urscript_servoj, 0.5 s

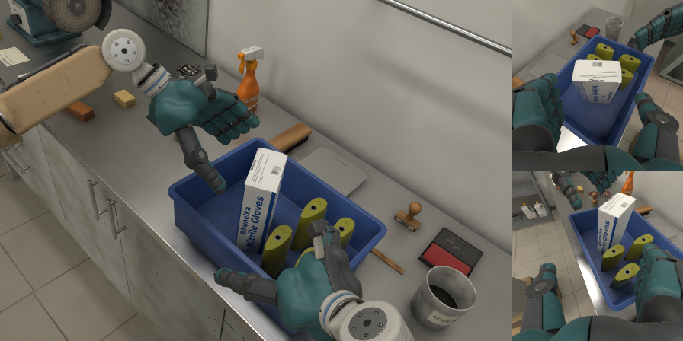R joints 30 37 73 84 -80 26, 648 -272 200, 35 73 -59, 91 -42 1, 156, tips 0 -96 181, 43 93 184, 14 93 184, -14 93 184, -43 93 184. L joints 51 2 65 39 -75 50, 741 -37 238, 40 -63 -67, -84 -54 0, 146, tips 0 87 181, 43 -84 184, 14 -84 184, -14 -84 184, -43 -84 184. Torso joints 688. Camera 284 -457 786, 58 43 -69, 68 -72 13
servoj([0.5311, 0.6484, 1.2692, 1.4630, -1.4040, 0.4471]) # right
rq_move(0) # right
set_thumb([0.000, -0.096, 0.181]) # right
set_index([0.043, 0.093, 0.184]) # right
set_middle([0.014, 0.093, 0.184]) # right
set_ring([-0.014, 0.093, 0.184]) # right
set_little([-0.043, 0.093, 0.184]) # right
servoj([0.8924, 0.0377, 1.1307, 0.6882, -1.3167, 0.8718]) # left
rq_move(18) # left
set_thumb([0.000, 0.087, 0.181]) # left
set_index([0.043, -0.084, 0.184]) # left
set_middle([0.014, -0.084, 0.184]) # left
set_ring([-0.014, -0.084, 0.184]) # left
set_little([-0.043, -0.084, 0.184]) # left
set_torso([0.688])

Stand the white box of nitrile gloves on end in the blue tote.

servoj([0.5306, 0.6484, 1.2703, 1.4621, -1.4031, 0.4478]) # right
servoj([1.0041, 0.0986, 1.2249, 0.6442, -1.6194, 1.0035]) # left
